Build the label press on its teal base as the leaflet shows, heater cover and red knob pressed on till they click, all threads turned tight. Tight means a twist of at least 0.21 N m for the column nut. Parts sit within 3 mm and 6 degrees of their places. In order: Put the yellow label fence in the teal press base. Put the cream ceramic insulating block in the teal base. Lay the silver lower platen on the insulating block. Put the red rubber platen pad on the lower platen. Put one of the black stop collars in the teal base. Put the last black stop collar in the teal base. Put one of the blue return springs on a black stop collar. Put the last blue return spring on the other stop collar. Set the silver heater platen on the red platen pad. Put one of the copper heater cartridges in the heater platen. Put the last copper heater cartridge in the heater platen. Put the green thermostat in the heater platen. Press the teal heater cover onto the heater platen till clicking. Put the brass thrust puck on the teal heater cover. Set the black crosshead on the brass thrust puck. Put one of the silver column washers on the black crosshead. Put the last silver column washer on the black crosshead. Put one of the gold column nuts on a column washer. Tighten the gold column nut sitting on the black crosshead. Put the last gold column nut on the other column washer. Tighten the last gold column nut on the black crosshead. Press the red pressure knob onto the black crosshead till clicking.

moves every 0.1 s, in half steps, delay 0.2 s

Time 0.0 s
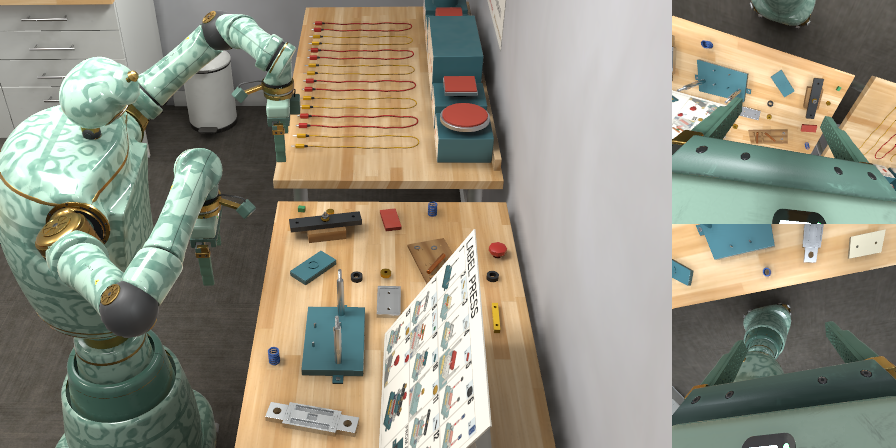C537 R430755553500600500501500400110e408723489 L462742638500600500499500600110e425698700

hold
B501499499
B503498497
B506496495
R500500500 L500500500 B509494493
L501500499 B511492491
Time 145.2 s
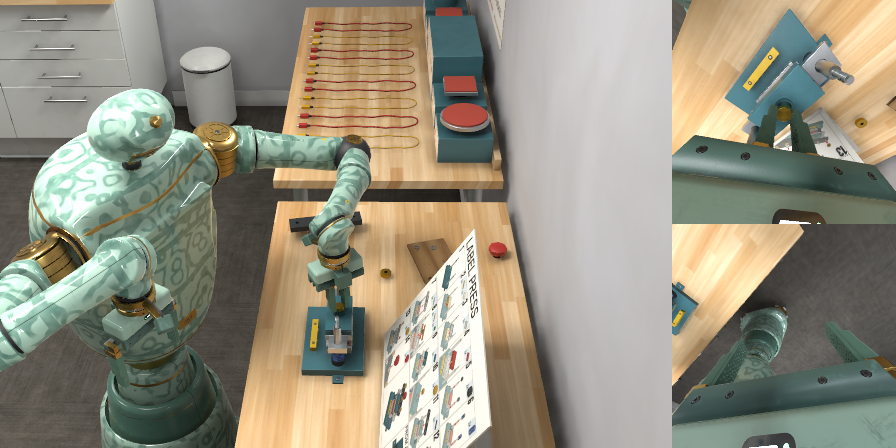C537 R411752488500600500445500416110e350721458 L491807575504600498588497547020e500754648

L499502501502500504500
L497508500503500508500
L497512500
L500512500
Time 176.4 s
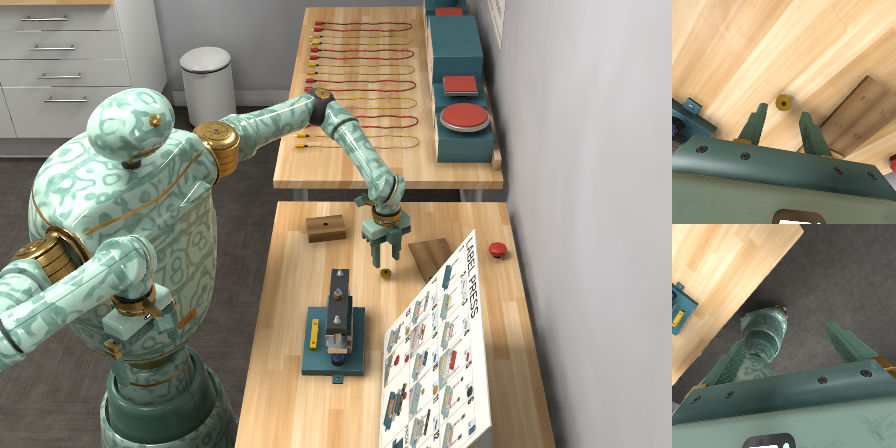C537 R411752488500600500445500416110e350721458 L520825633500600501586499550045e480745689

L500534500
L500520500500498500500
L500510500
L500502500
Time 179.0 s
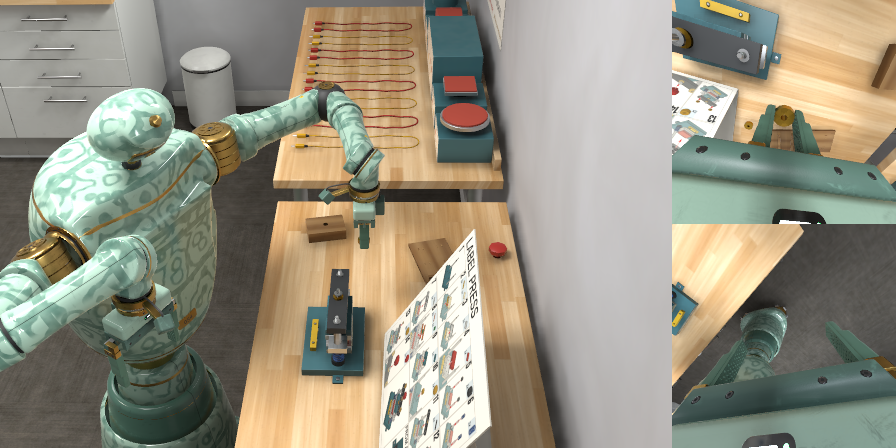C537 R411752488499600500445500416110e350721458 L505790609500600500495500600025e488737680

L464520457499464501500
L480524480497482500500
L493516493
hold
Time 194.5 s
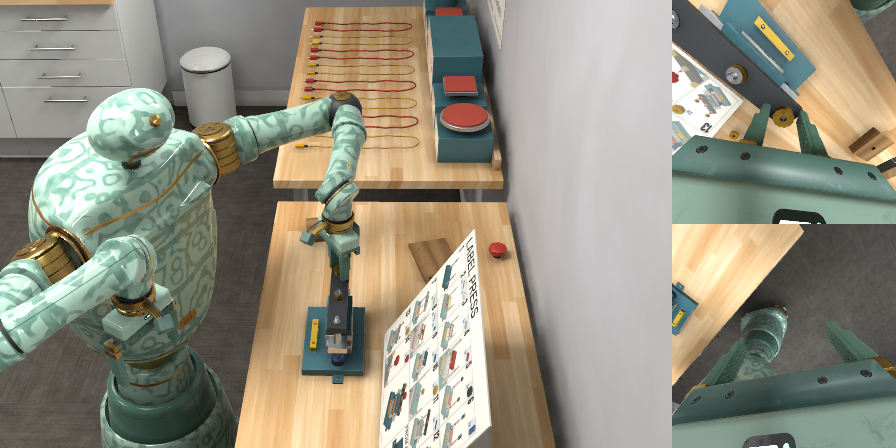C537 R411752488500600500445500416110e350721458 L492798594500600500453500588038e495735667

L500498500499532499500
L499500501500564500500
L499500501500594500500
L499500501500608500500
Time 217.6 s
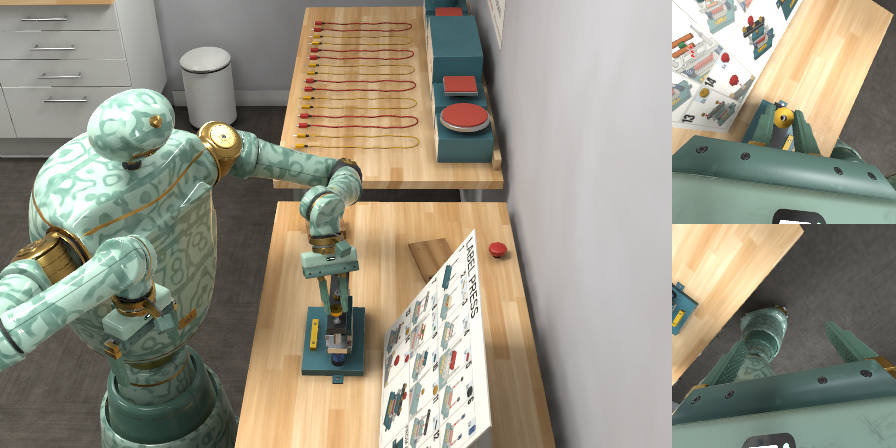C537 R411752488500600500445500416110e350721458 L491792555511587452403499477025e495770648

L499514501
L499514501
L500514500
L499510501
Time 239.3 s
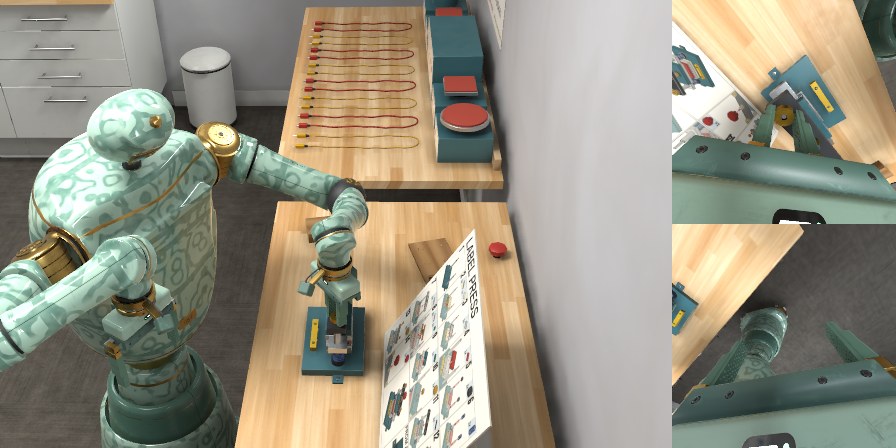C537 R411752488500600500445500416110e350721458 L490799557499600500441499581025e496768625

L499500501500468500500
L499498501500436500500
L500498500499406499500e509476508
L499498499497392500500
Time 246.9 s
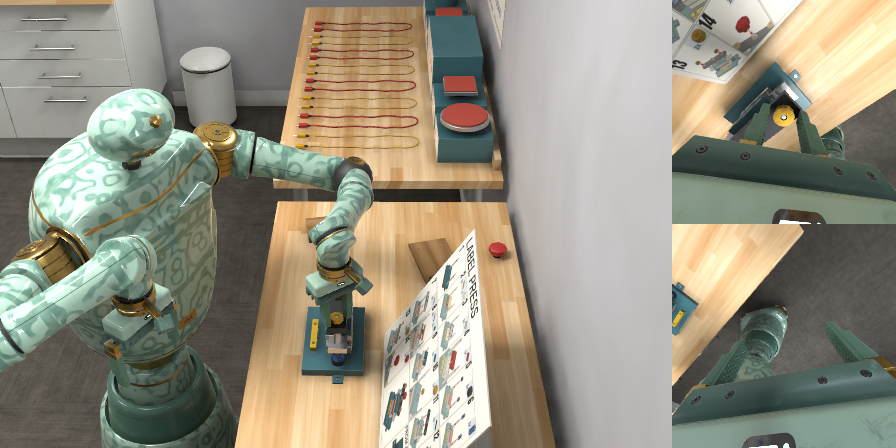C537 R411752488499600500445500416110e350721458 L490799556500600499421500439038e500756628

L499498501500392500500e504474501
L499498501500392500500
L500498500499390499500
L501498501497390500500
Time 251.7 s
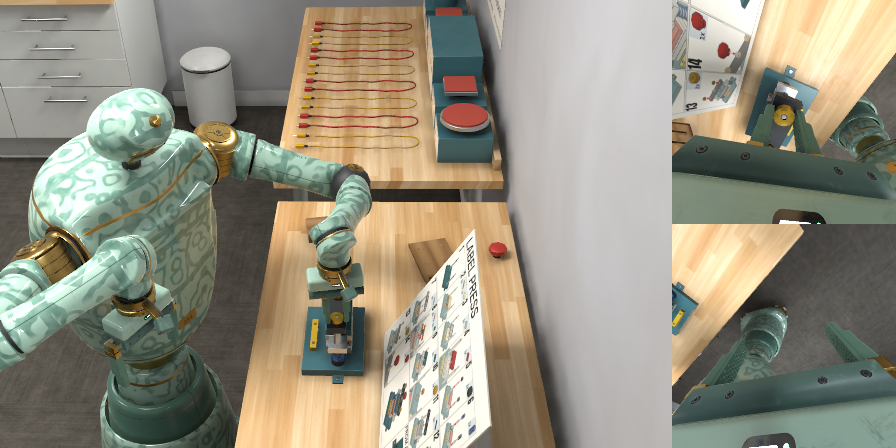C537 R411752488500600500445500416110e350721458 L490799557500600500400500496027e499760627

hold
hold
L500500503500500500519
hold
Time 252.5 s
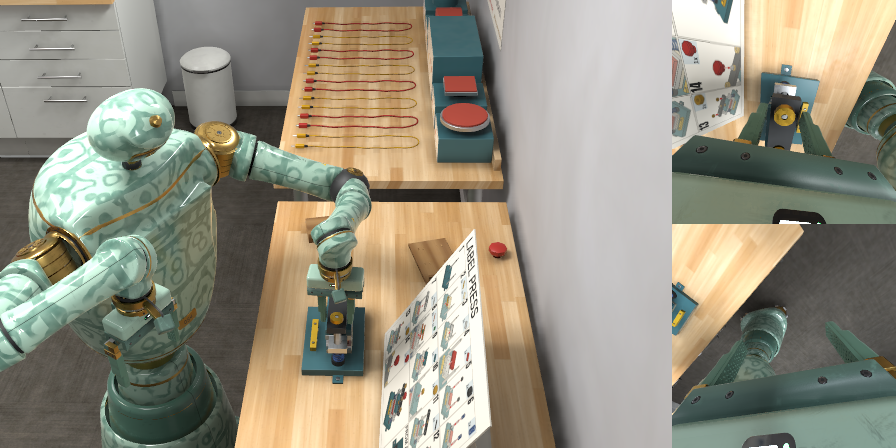C537 R411752488499600500445500416110e350721458 L490799557499600500401499513045e498763626

L510460509
L531456525
L556460548500500500518
L577470567
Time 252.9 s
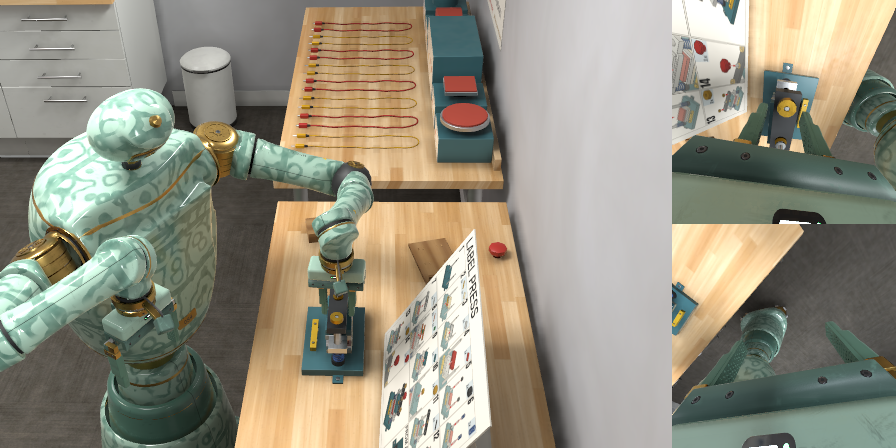C537 R411752488500600500445500416110e350721458 L492793558499600500401499513045e499758627

L586482575494488500500e502486579
L589490577486464501500
L589496577479448500500
L591502579476444497500
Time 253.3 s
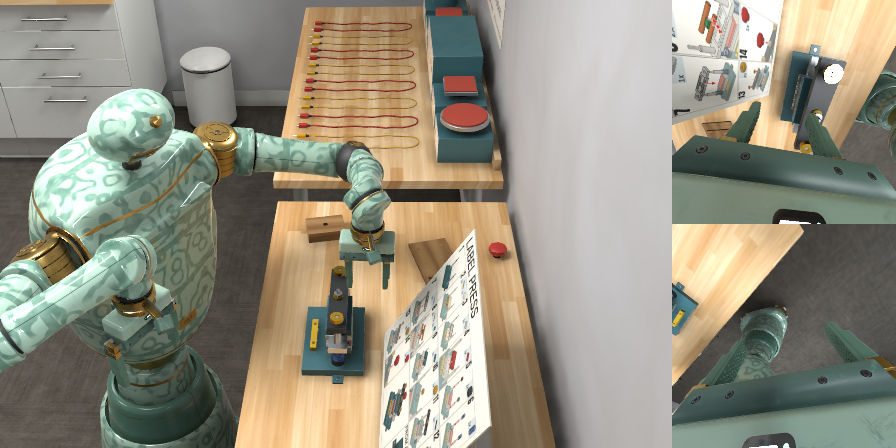C537 R411752488500600500445500416110e350721458 L509787572499600497400499505063e501754640

L591510579478444494500e470530578
L589516577478444491500
L588524579480444490500
L587530580479444487500
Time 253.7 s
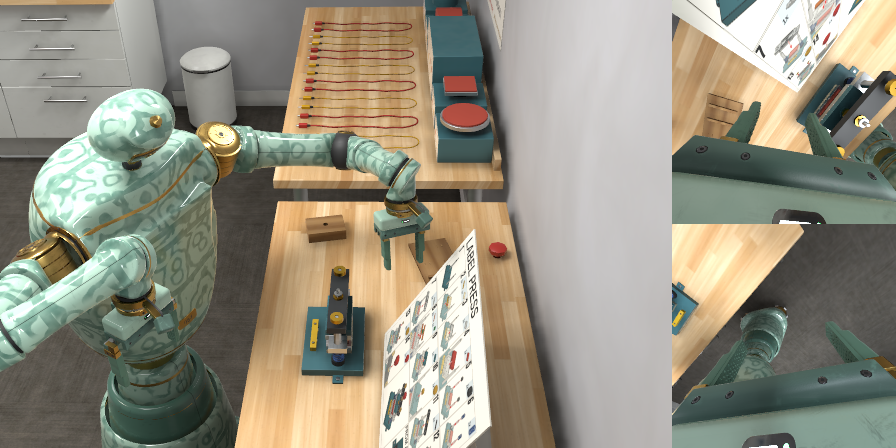C537 R411752488500600500445500416110e350721458 L530789590506598481407498463063e496758659

L588534582482444484500
L588538582483444483500
L587542580485444481500
L585544582486444480500
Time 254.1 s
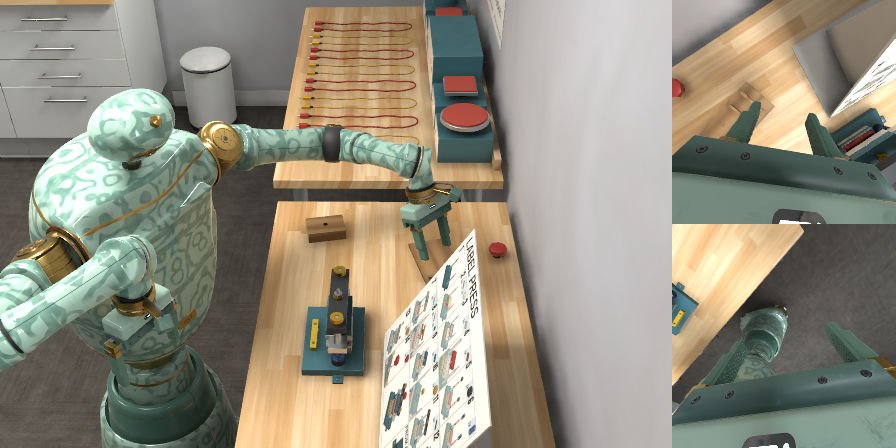C537 R411752488500600500445500416110e350721458 L549796608525593474431498428063e489761673

L585542582487444478500
L585544585490444478500
L585546585494442476500
L585544582496442475500
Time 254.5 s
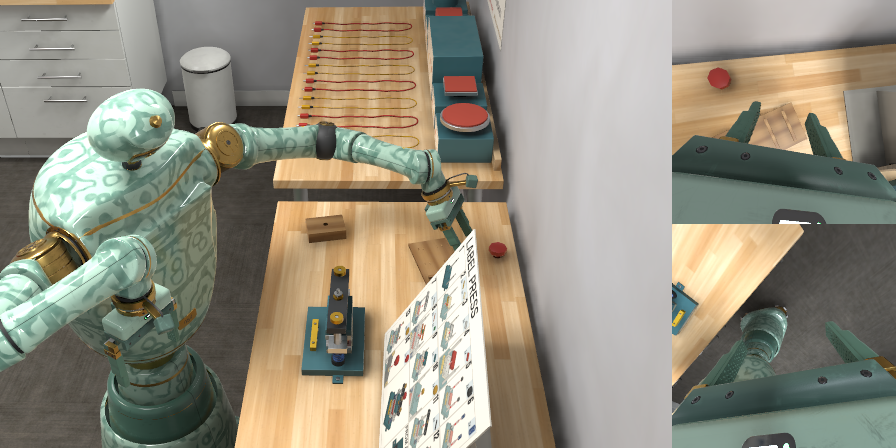C537 R411752488500600500445500416110e350721458 L569806627548586481467498406063e484763679

L581542578497446476500
L571540571500452479500
L552534552502462483500
L533528529502474489500
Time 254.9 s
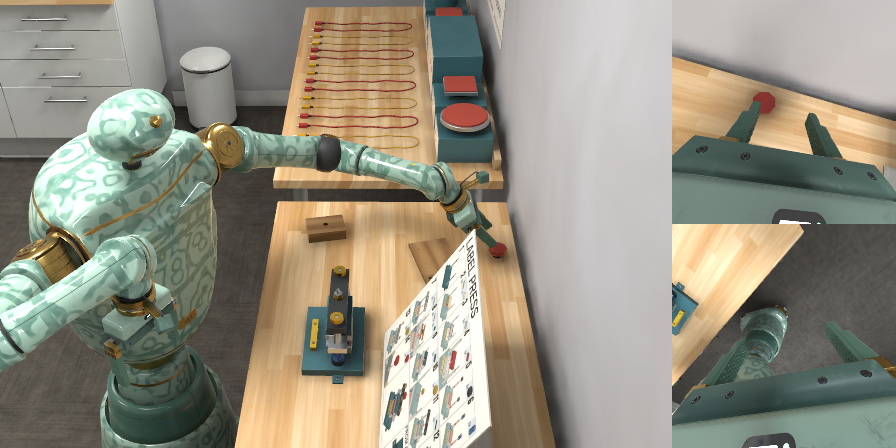C537 R411752488500600500445500416110e350721458 L586816645565576503507498400063e485769675

L516516512501486493500
L504508501501494496500
hold
hold
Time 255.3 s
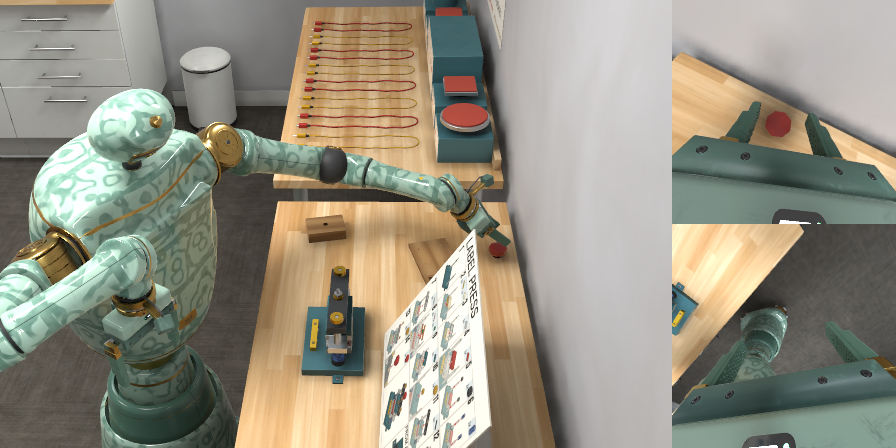C537 R411752488500600500445500416110e350721458 L593821652568571516524499403063e487773667

hold
hold
hold
L499500499
hold
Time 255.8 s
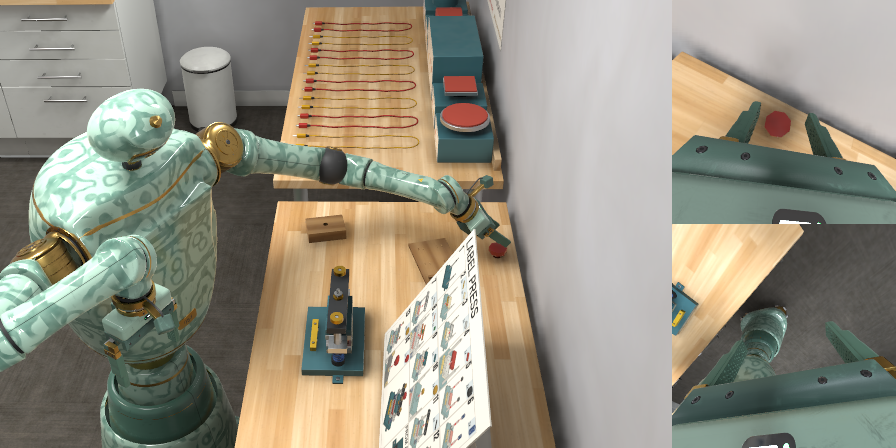C537 R411752488499600500445500416110e350721458 L593821651569571516524499403063e487774667

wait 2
L499514501501498501500
L499532504503496503500
L500542503
L501540501
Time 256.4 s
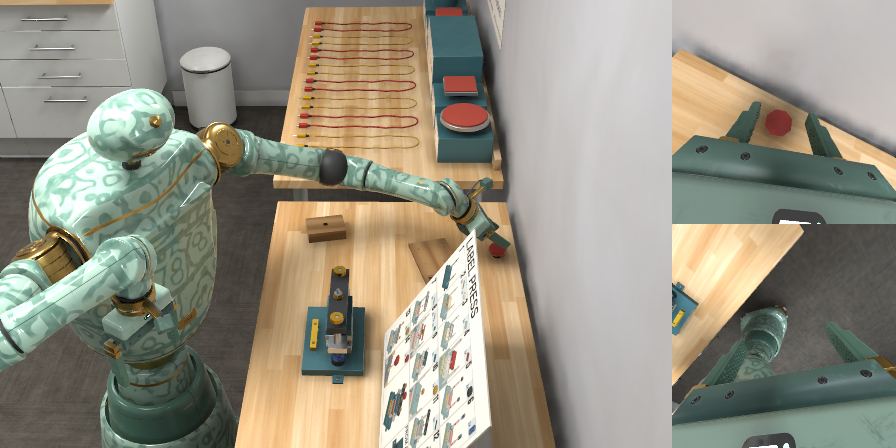C537 R411752488500600500445500416110e350721458 L592824652568571517525500403063e487774666

L500532500
L499520501
L497510500
hold
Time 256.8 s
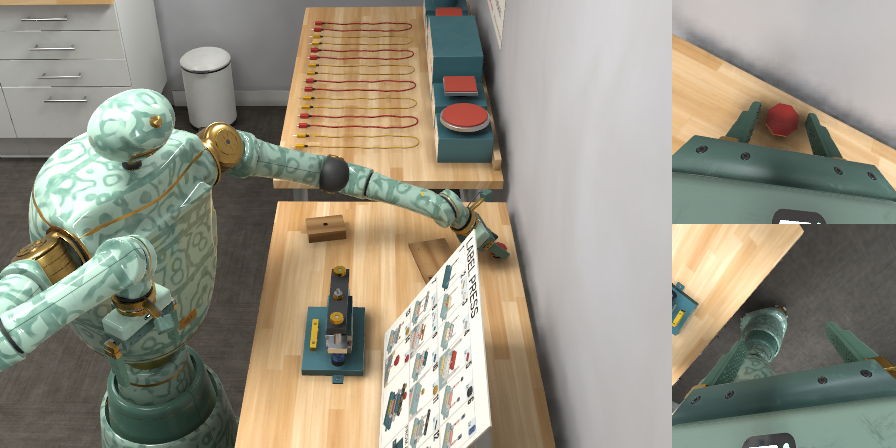C537 R411752488500600500445500416110e350721458 L592832652568571518525501403063e488777662

hold
L500498500500500500460
L500498500500500500460
L500498500500500500460
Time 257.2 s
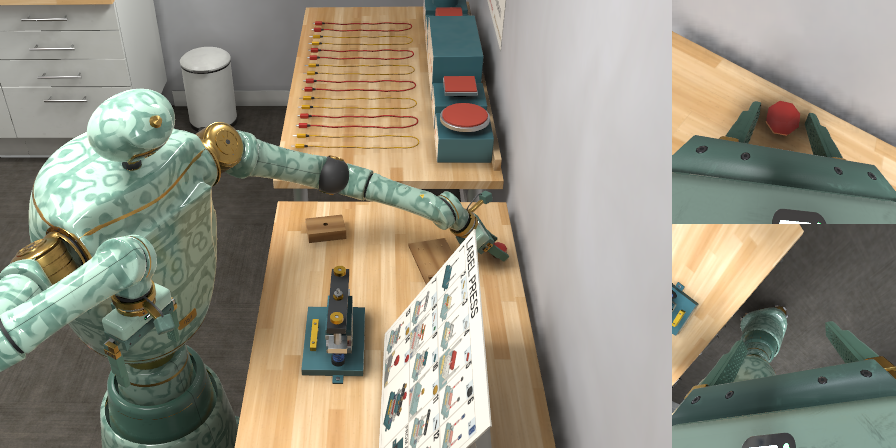C537 R411752488500600500445500416110e350721458 L592833652568571518525501403063e487777662

L499498501500500500490
L499498501500500500490
L499498501500500500490
hold
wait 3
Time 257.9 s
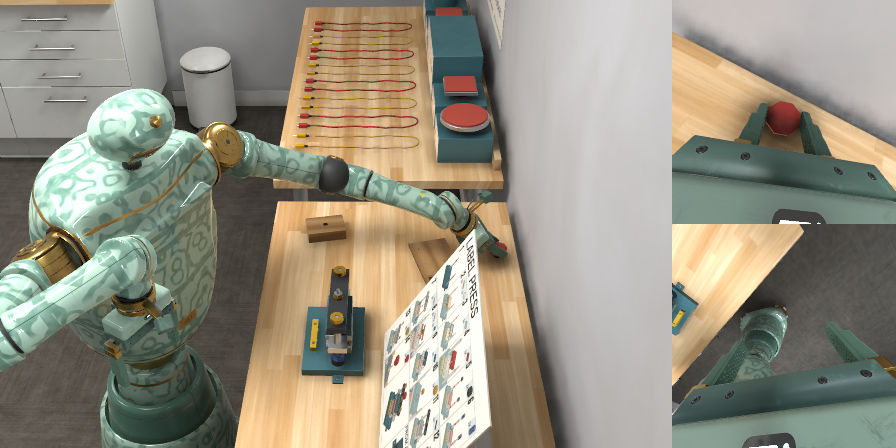C537 R411752488499600500445500416110e350721458 L592833652567572518525501403044e487777662

L500482500
L496462496
L476444479
L454438459
L433438440
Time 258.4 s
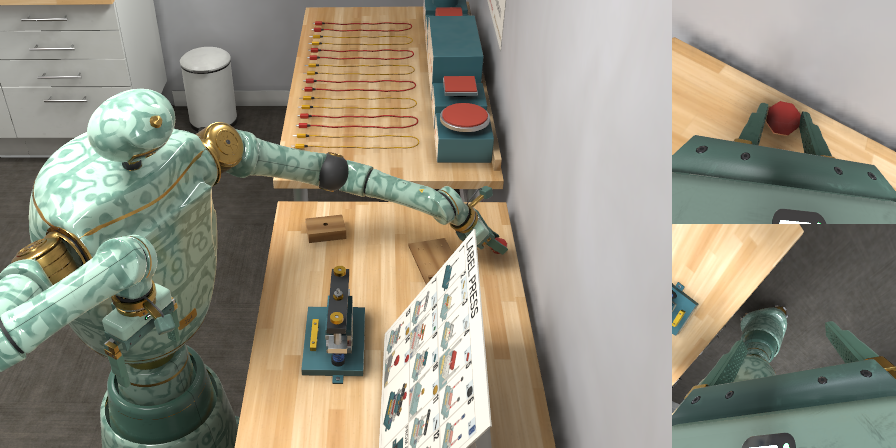C537 R411752488499600500445500416110e350721458 L591827651568571518525501403044e487776664

L418442429e480504528
L411444426500498503500
L410444430
L407444430500496500500
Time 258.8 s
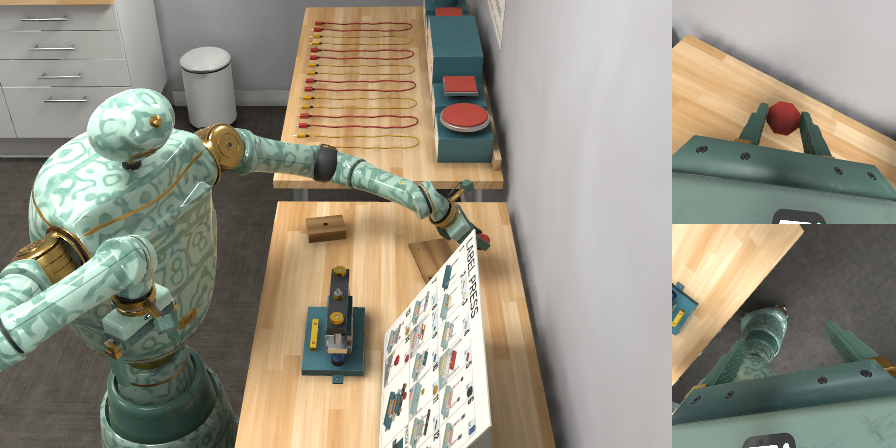C537 R411752488499600500445500416110e350721458 L577813638568571518526500403044e483775672

L407446430500496500500
L407446433500496503500
L406446434500496503500
L409452437501496501500e505544435
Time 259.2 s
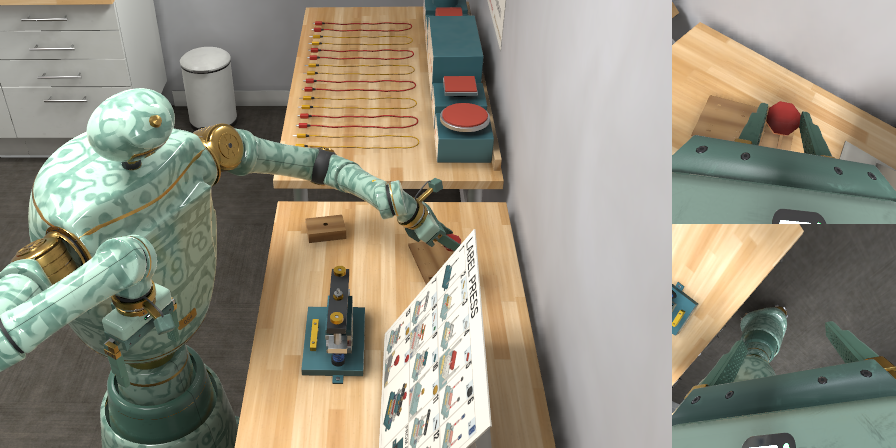C537 R411752488499600500445500416110e350721458 L556801622568571520528500404044e482777672

L412458440500494503500e510532431
L425464443500496500500e539462471
L441472452e561394507
L444482466e559372510
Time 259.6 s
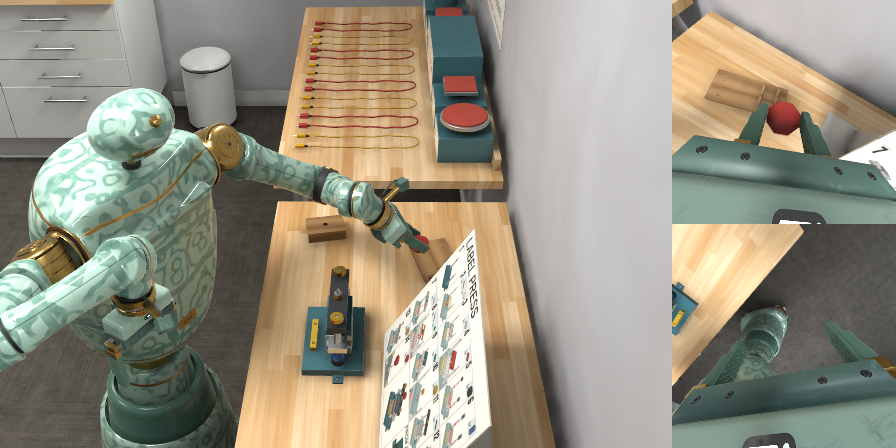C537 R411752488499600500445500416110e350721458 L537790608567572521530500405044e483784661

L444484469499498504500e548380492
L437484462499496504500e542386468
L428484454e538386443
L419484446499496504500e531384420
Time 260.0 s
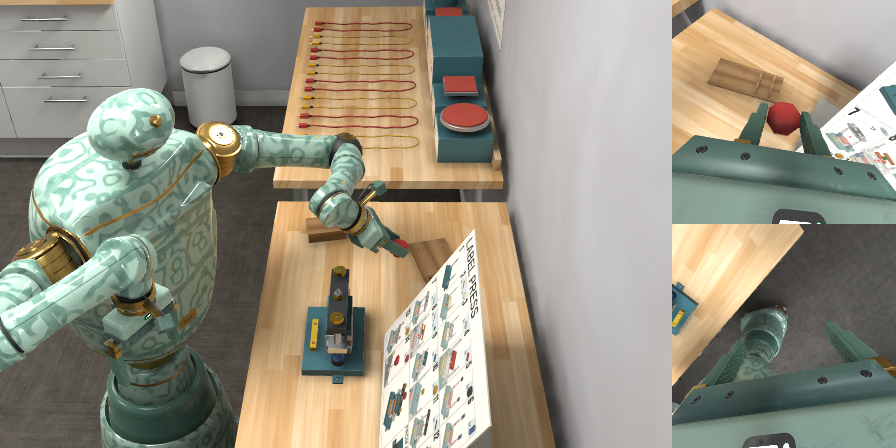C537 R411752488499600500445499416110e350721458 L525785599568570521530499405044e495760660

L409488437e518376387
L403492432500494503500e499372363
L409500434500494500500e481390359
L423510445e472430381
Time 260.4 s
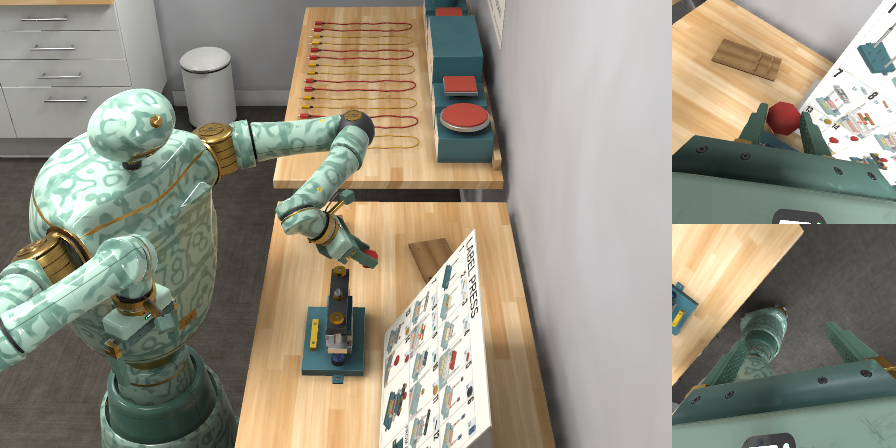C537 R411752488499600500445499416110e350721458 L506783586567571521531499405044e502735643

L453520466e482474427
L479524484500498503500e495504466
L496516496e501506490
L497506500e501502499
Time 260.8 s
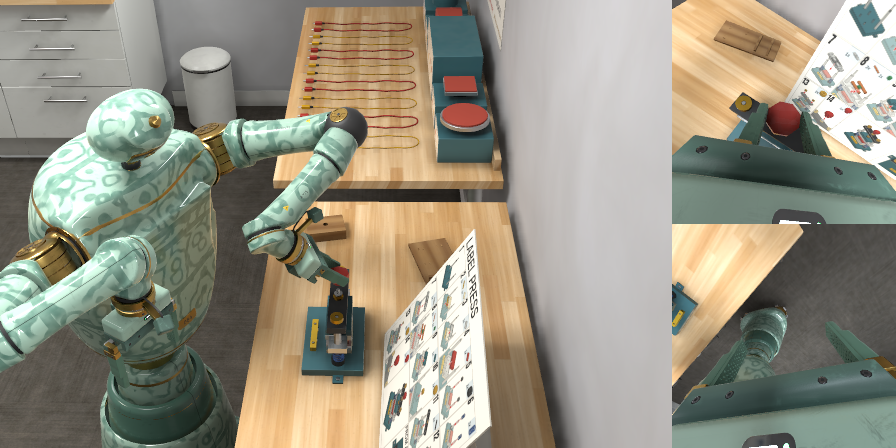C537 R411752487499600500445500416110e350721458 L492785576567571522533499406044e497719618

hold
hold
L500504500
L501510499500502500500
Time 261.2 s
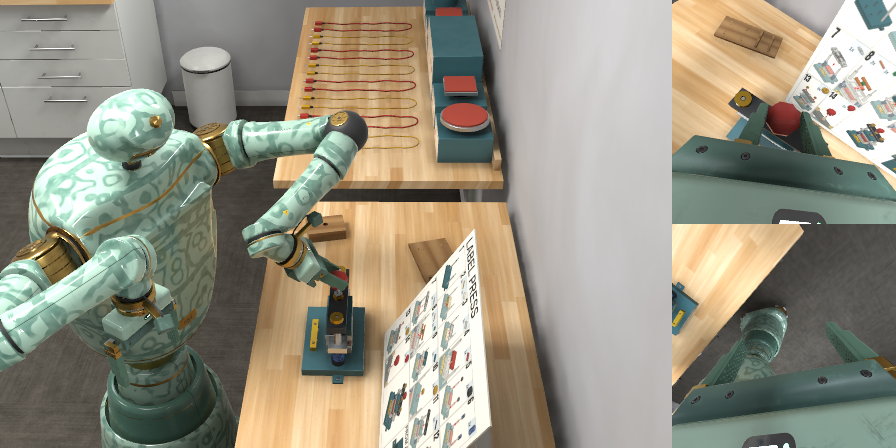C537 R411752488500600500445500416110e350721458 L492787575566571523534499406044e497720616

L501512499
L499512501
L499512501
L499512501
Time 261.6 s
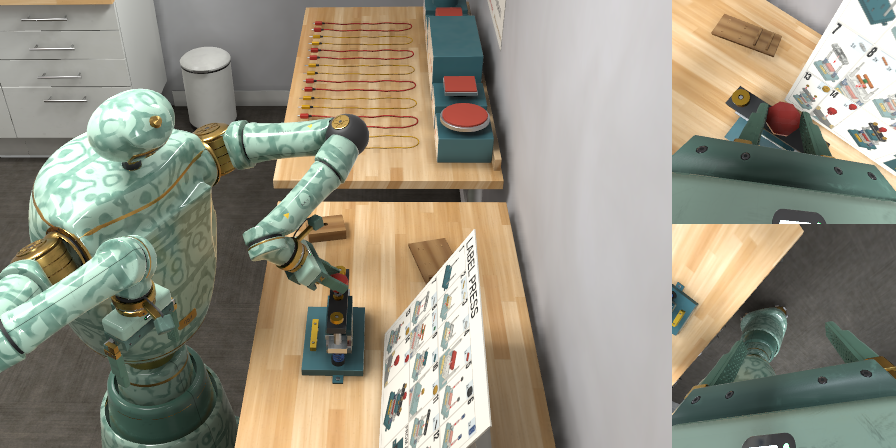C537 R411752488499600500445500416110e350721458 L492789575566571522533499406044e498722616

L500512500
L501514501
L503516503
L504522504
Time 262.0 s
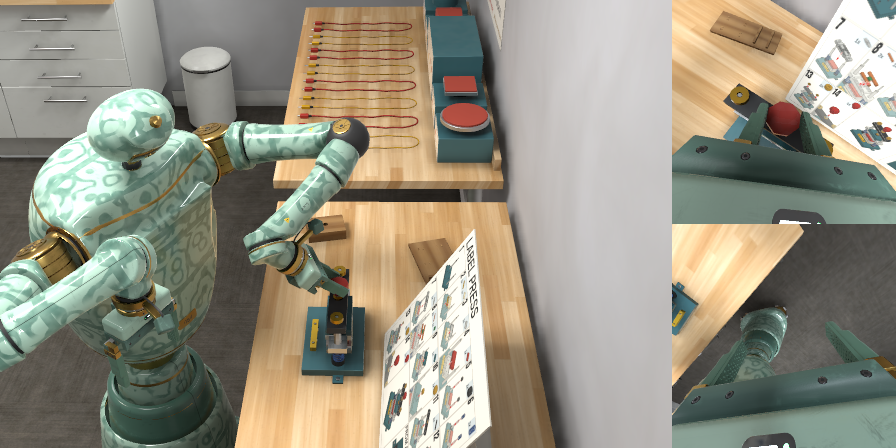C537 R411752488500600500445500416110e350721458 L492792575567571523533499406044e498724616

L506522503
L504520504
L503512503
L499504501
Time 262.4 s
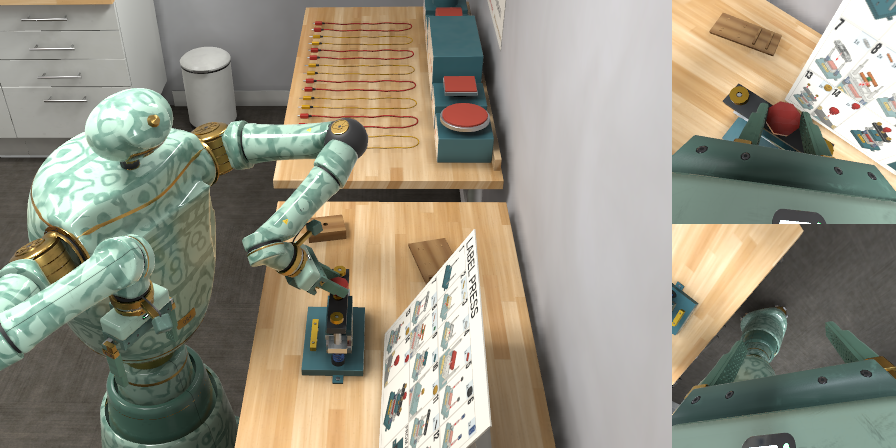C537 R411752488500600500445500416110e350721458 L492792575568570522533499405044e498724615

L497498500
L496492499
hold
hold
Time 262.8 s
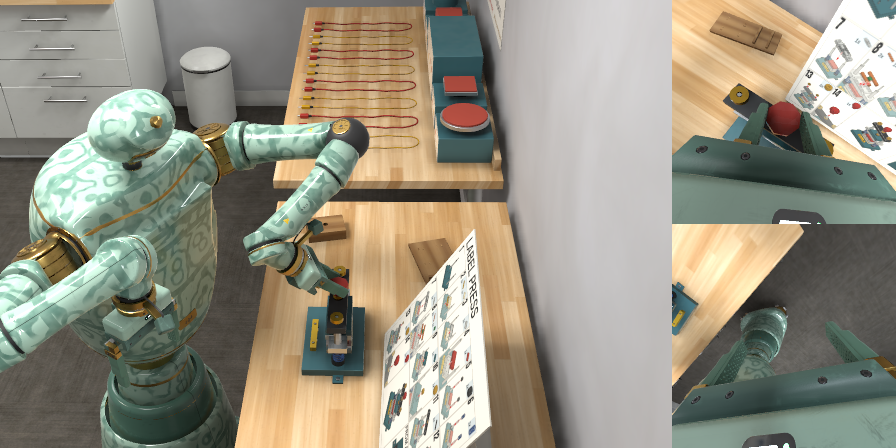C537 R411752488499600500445500416110e350721458 L492792575567571522533499406044e498723615

hold
L497494500
L497498500
hold
L500498500500500500519
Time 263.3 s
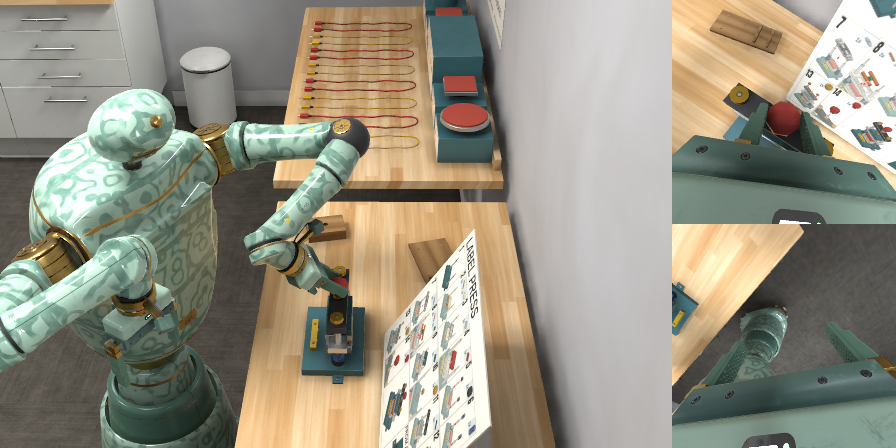C537 R411752488499600500445500416110e350721458 L492792575566571522533499406044e498723615

hold
L497500500
hold
L499498501
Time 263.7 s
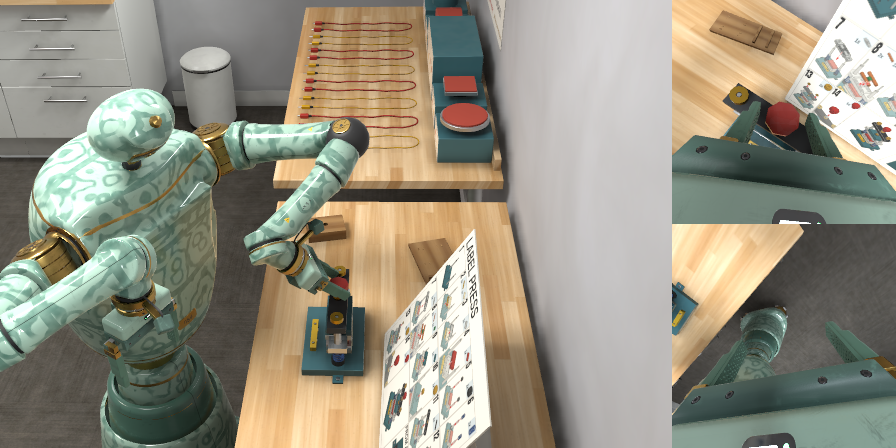C537 R411752488500600500445500416110e350721458 L492792575567571522533499406063e498723616

L500484503
L499468501
L500452500e493468510
L500438500500500500520e489458515
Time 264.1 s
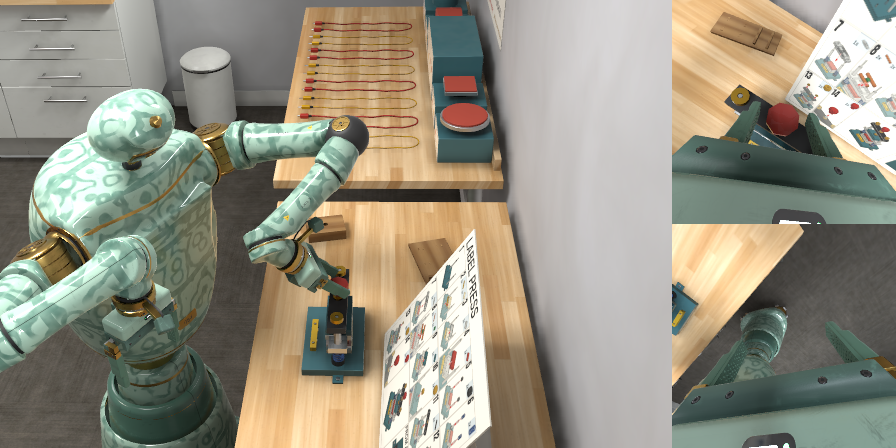C537 R411752488499600500445500416110e350721458 L492790575567571522533499406063e498722616

L501418499
L503398497e470416524
L501390499e463412529
L499390501e455412532
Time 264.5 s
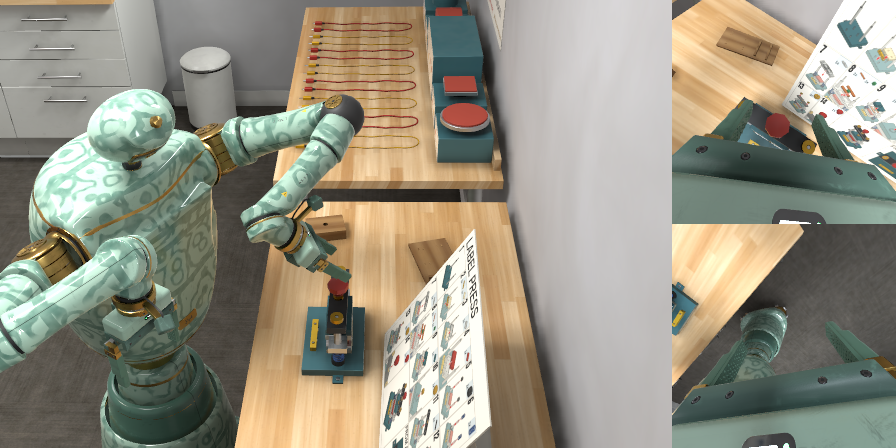C537 R411752488499600500445500416110e350721458 L493774575566571522532499405083e495712619

L497402503
L497418503
L499442501
L499462501
